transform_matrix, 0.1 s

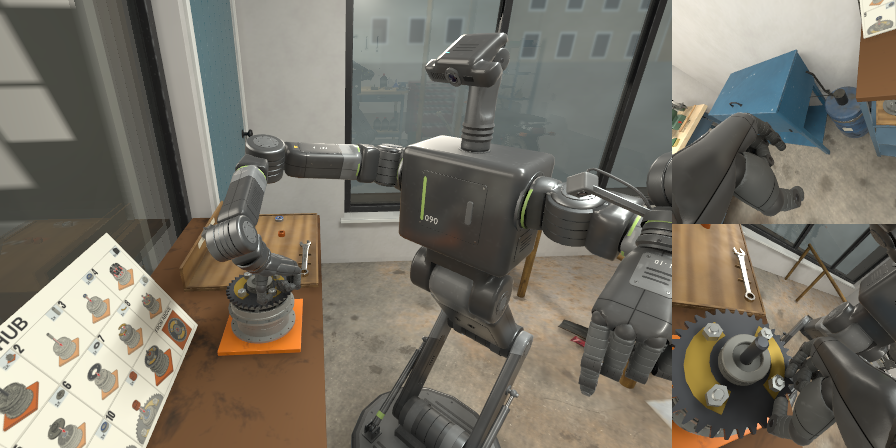R 415 -199 120, 0 1 -100, -99 -16 0, 15, tips 17 26 106, 17 68 108, 6 44 74, -10 40 66, -22 39 60. L 361 357 301, 0 -1 -100, -100 1 0, 33, tips 15 -14 124, 15 -80 125, 6 -43 74, -10 -40 66, -21 -39 60. Base. Camera 774 378 617, -62 -66 -43, -73 68 0
right matrix: 0.157 -0.988 0.003 0.415 -0.988 -0.157 0.006 -0.199 -0.006 -0.004 -1.000 0.120; gripper: 0.015; thumb: 0.017 0.026 0.106; index: 0.017 0.068 0.108; middle: 0.006 0.044 0.074; ring: -0.010 0.040 0.066; little: -0.022 0.039 0.060
left matrix: -0.007 -1.000 0.001 0.361 -1.000 0.007 -0.006 0.357 0.006 -0.001 -1.000 0.301; gripper: 0.033; thumb: 0.015 -0.014 0.124; index: 0.015 -0.080 0.125; middle: 0.006 -0.043 0.074; ring: -0.010 -0.040 0.066; little: -0.021 -0.039 0.060
base: 0.000 0.000 0.000

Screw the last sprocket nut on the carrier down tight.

right matrix: 0.209 -0.978 0.002 0.413 -0.978 -0.209 0.005 -0.207 -0.004 -0.003 -1.000 0.122; gripper: 0.016; thumb: 0.017 0.025 0.106; index: 0.017 0.069 0.107; middle: 0.006 0.044 0.075; little: -0.021 0.040 0.060
left matrix: -0.007 -1.000 0.001 0.360 -1.000 0.007 -0.007 0.360 0.007 -0.001 -1.000 0.301; thumb: 0.014 -0.013 0.124; middle: 0.007 -0.043 0.074
